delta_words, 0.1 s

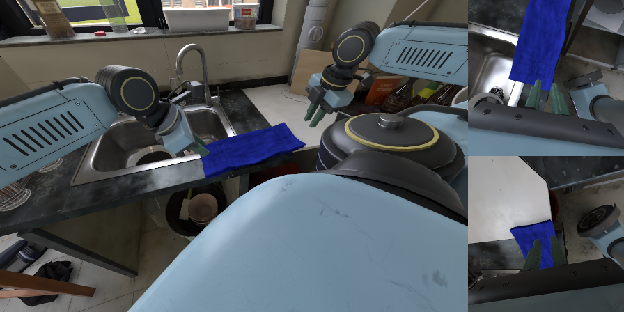R 241 284 434, -6 99 16, 32 17 -93, 20. L -84 291 314, 39 87 31, 39 15 -91, 20. Camera 1107, 0 71 70, 100 0 0

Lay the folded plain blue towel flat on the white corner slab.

R left 6 down 9 away 6 tipright 3 open 7 L left 6 up 4 near 5 tipnear 1 tipleft 1
